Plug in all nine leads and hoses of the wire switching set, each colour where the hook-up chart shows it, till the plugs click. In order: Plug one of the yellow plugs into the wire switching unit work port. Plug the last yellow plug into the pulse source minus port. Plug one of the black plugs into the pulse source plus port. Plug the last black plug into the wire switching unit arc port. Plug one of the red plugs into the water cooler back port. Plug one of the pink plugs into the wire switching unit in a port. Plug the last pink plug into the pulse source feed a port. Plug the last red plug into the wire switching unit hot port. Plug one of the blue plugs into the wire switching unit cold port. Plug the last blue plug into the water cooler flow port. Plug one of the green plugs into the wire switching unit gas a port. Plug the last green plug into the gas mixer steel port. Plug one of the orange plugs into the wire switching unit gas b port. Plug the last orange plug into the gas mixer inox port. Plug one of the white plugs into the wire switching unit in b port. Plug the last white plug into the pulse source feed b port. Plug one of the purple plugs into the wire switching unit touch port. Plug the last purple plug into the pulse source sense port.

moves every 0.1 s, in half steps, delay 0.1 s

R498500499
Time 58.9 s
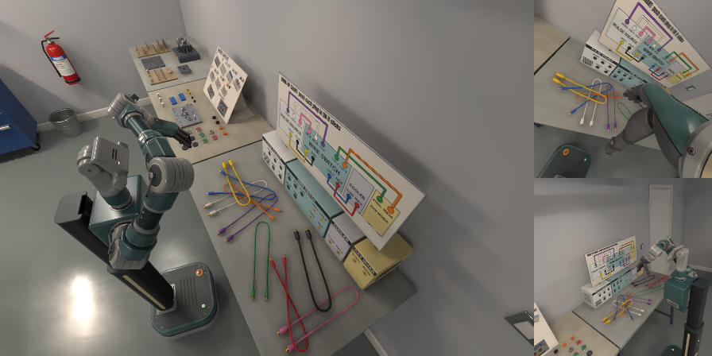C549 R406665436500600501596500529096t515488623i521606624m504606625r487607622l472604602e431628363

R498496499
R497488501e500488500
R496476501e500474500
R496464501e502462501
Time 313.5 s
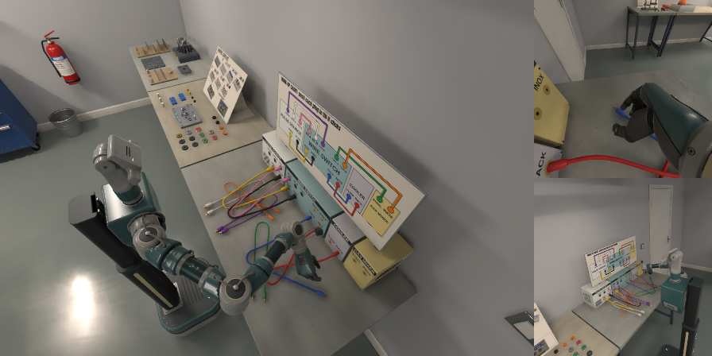C549 R551757340555583498494501400018t515524624i515571626m506543574r490541566l479539559e472706309

R508564450491514501500
R502560477496508500500
R498544493498504499500
R496522500
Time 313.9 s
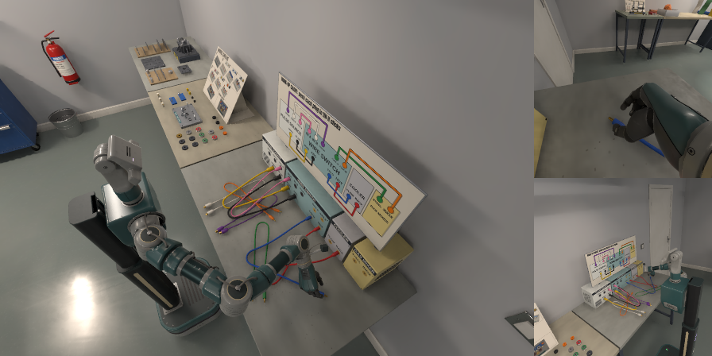C549 R554770330553584489485497401018t515524624i515571626m506543574r490541566l479539559e471710309

hold
R497500501
hold
hold
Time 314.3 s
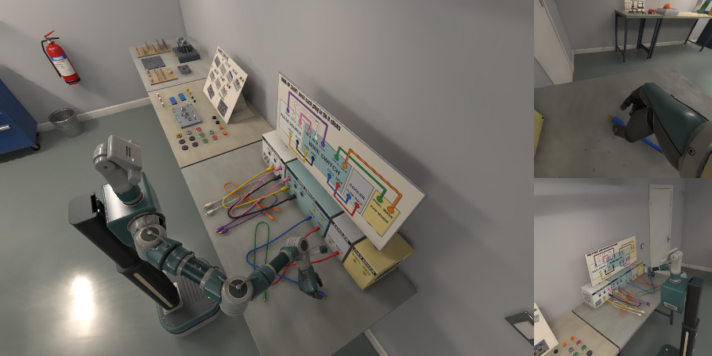C549 R553772330554584489485496401018t515524624i515571626m506543574r490541566l479539559e472711310

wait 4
R496496500
hold
hold
hold
R501502503500516500500t500502500i500497500
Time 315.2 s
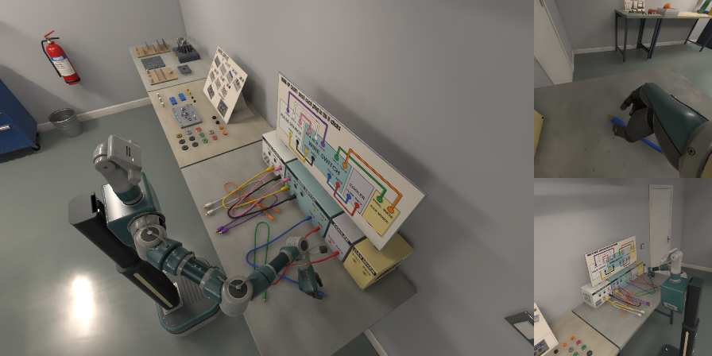C549 R553772330554584489485496401018t515524624i515571626m506543574r490541566l479539559e472711310

R503508503500530500500t501510498i501489498m500500499r500500498l500500499
R504512506500536500500t500503499i500496499m500501500r500499500l500499500
R500512504500534500500t501510498i501490498m500500498r500500499l500500499
R499520502500522500500t499497501i499504501m500500501r500500501l500500501
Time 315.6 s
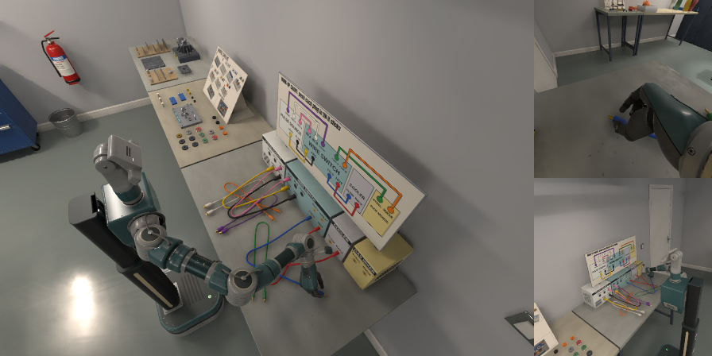C549 R554774330550584478465497406009t516529623i516564625m506544573r490540565l479539559e475713317

R497532501
R496534499
R496526500
R497512501
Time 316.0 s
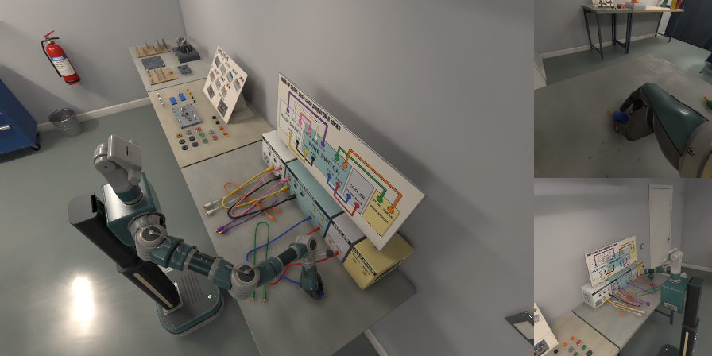C549 R554780330549584475459497409012t516528624i515567625m506544574r490540566l479539560e476717323

R498510499t498498501
hold
Rt497497501
Rt496496501
hold
R499508497t497500500i500497500
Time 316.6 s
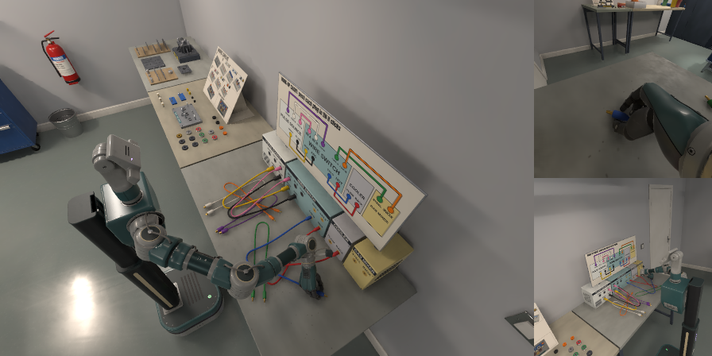C549 R554780331549584476459497409012t517529624i515567625m506544574r490540566l479539560e476717323

Rt497504500i500495500
Rt498504500i500495500
Ri501494500
Rt498504500i501494500
Rt497505500i500494500
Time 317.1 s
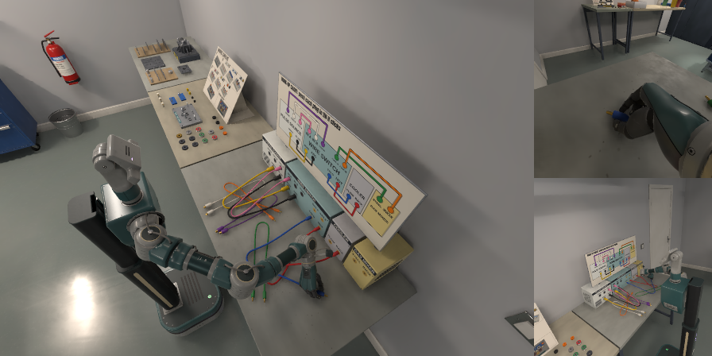C549 R554780331549584476459497409007t518531625i515563626m506543574r490540566l479539560e476717323

Rt497501499i500497499
Rt499516494i503483493m500500498r500500498l500500499
Rt501530487i506470485m500500497r500500497l500500497
R496506499t503541479i508463478m500500497l501500497
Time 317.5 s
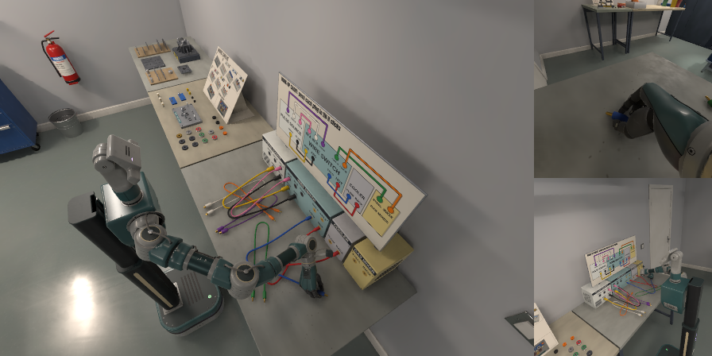C549 R554780331549584476459497409005t518531624i516559625m506544574r490540566l479539560e476717323

Ri507464478m500500497r500500497
Rm500500497r500500497l501501498
Rt502539480m500500497l501500498
R496500499m500500497r500500497l500500498
R496496499m500500497l500500498
